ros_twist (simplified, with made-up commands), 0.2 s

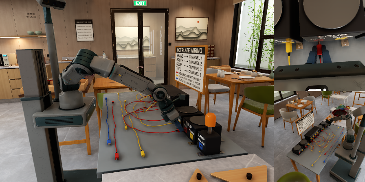R 676 -298 40, 49 6 -87, 12 -99 -1, 14. Base. Camera 434 -1094 441, 4 97 -24, 100 -5 -3

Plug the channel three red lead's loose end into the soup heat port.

twist: {linear: {x: 0.041, y: 0.005, z: 0.000}, angular: {x: 0.00, y: 0.00, z: 0.00}}
gripper: {position: 0.000}
cmd_vel: {linear: {x: 0.000, y: 0.000}, angular: {z: 0.00}}
